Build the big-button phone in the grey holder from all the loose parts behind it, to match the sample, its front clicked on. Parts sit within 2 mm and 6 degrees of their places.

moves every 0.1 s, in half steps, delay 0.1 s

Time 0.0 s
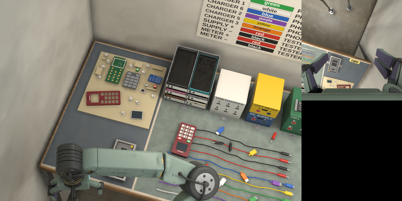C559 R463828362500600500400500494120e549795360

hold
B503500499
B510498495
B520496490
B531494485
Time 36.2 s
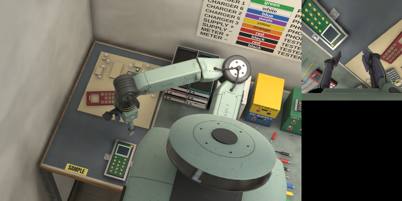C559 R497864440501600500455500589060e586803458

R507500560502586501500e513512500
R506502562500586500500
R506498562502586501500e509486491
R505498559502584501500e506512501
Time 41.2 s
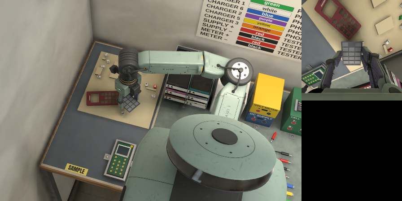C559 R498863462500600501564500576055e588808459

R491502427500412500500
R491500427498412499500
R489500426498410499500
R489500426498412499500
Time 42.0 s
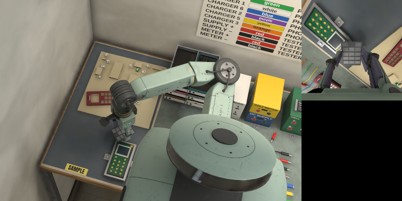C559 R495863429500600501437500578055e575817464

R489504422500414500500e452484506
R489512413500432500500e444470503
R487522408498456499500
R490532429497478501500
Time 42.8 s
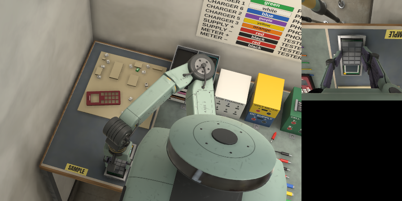C559 R492871404500600500404500527055e557815466

hold
hold
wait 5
R500502500
hold
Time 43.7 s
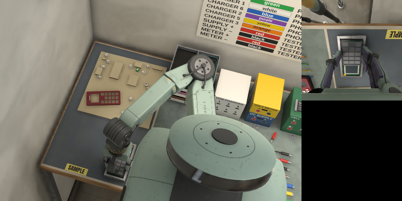C559 R491872404500600500404500528055e558816466

R500500500500500500510
R500500500500500500504
hold
hold
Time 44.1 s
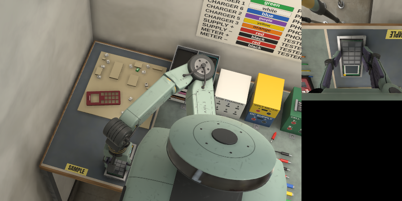C559 R492872404500600500404500528059e558816466

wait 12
R500500500500500500493
hold
hold
hold
hold
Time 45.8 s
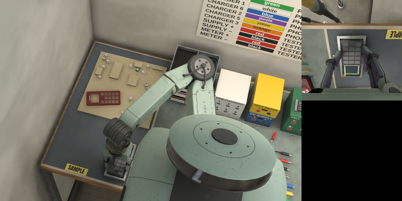C559 R492872404500600500404500528056e558816466

R500500500500500500495
hold
hold
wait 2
R500500500500500500510
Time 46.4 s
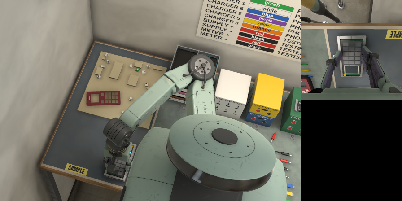C559 R492872404500600500404500528055e558816466

R500500500500500500505
hold
hold
hold
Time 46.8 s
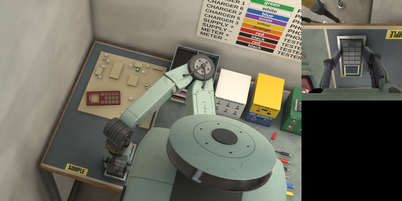C559 R492872404500600500404500528060e558816466

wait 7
R500500500500500500492
hold
hold
hold
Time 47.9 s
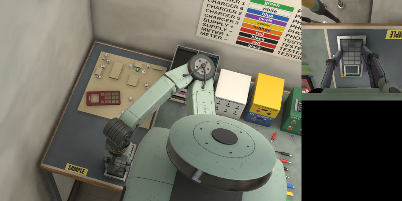C559 R492872404500600500404500528056e558816466

hold
R500500500500500500496
hold
hold
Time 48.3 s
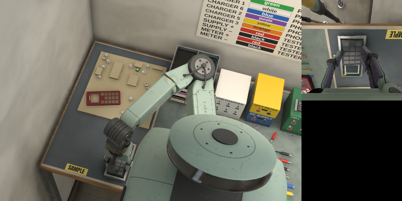C559 R492872404500600500404500527053e558815466

hold
hold
R497504501500500500509
hold
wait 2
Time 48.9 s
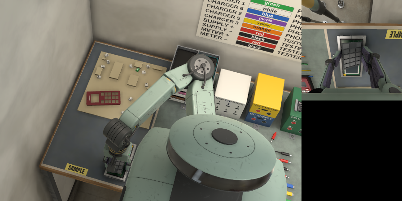C559 R491872404500600500404500527061e557815466

hold
hold
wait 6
R500500500500500500490
hold
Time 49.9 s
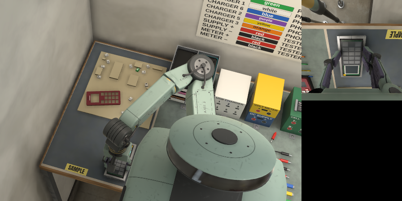C559 R491872404500600500404500527062e557815466

hold
hold
hold
hold
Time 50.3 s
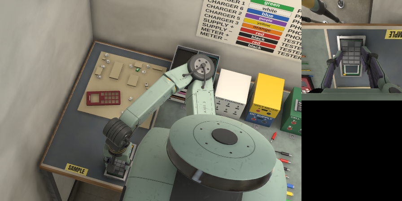C559 R491872404500600500404500527053e557815466

hold
hold
hold
hold
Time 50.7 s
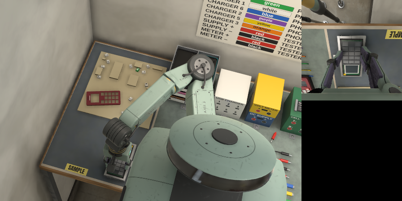C559 R491872404500600500404500527052e557815466

R500504500500500500509
hold
hold
hold
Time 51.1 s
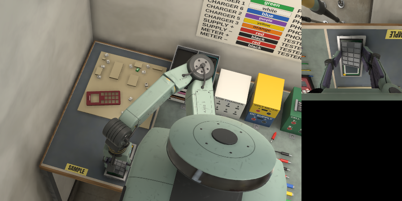C559 R491872404500600501404500527061e557815466

hold
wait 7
R500500500500500500491
hold
hold
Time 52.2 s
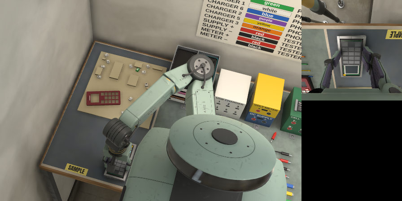C559 R491872404500600500404500527059e557815466

hold
hold
hold
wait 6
R502504501500500500509
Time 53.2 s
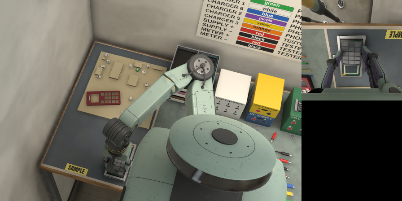C559 R491872404500600500404500527053e557815466

hold
hold
hold
hold
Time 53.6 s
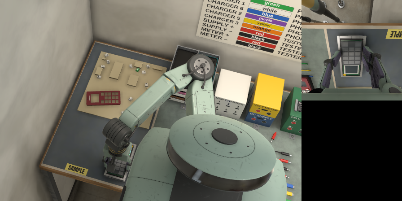C559 R492872404500600500404500527062e557815466

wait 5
R501498503
R502498505
R504498513
R506498519500498500500
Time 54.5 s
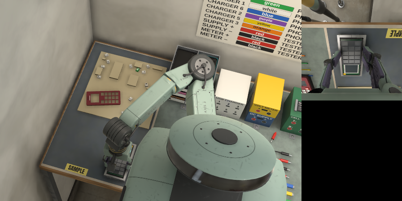C559 R492872405500600500404500527062e558815466

R507500522
R506500519
R504500513
R503500508500498500500
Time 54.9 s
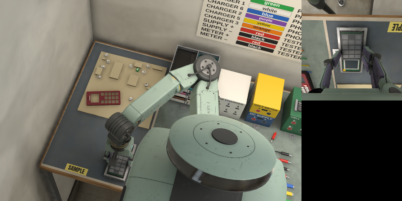C559 R493872409500600500404500526062e563817466

R501502503
hold
hold
R500500500500500500497
hold
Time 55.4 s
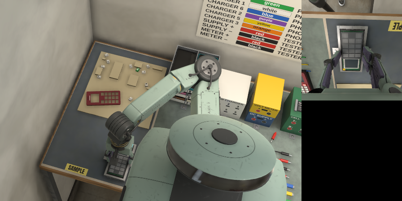C559 R493872410500600500403500526062e564817466

hold
R500502500
hold
hold
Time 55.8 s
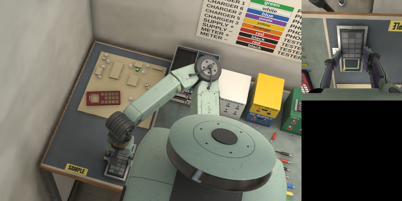C559 R493872410500600500403500526059e564817466

R500500500500500500493
hold
hold
hold
